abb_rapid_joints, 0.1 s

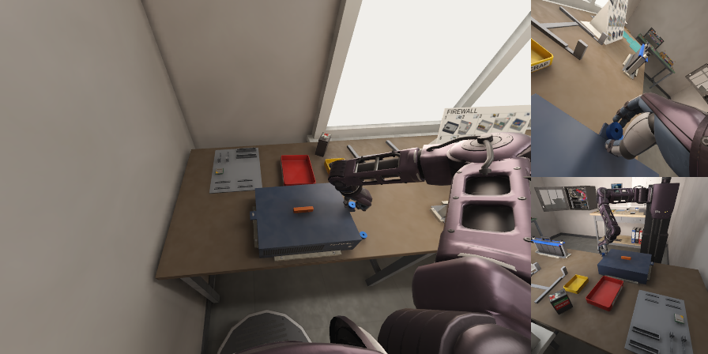R joints 98 57 -137 100 67 -82 153, 415 -397 102, 0 0 -100, -21 -98 0, 28, tips 13 19 104, 20 59 106, 5 59 105, -8 33 54, -19 34 48. Torso joints 753. Base. Head -12 48. Camera 128 -20 652, 65 -14 -74, -21 -98 0
MoveAbsJ [98.4,56.8,-136.9,99.9,66.8,-82.0,153.4], vmax, fine, tool0;
g_MoveTo 27.8;
Set_thumb [12.7,18.9,104.3];
Set_index [19.9,59.4,105.6];
Set_middle [5.3,59.3,105.1];
Set_ring [-8.3,33.4,53.5];
Set_little [-18.5,33.6,48.0];
Set_torso [752.7];
Set_base [0.0,0.0,0.0];
Set_head [-12.1,47.9];

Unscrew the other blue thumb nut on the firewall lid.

MoveAbsJ [99.9,48.8,-142.6,86.1,90.7,-81.5,165.5], vmax, fine, tool0;
g_MoveTo 27.6;
Set_thumb [12.9,19.1,104.3];
Set_index [19.8,59.6,105.6];
Set_ring [-8.3,33.4,55.5];
Set_little [-18.4,33.6,48.0];
Set_base [0.1,-0.1,0.0];
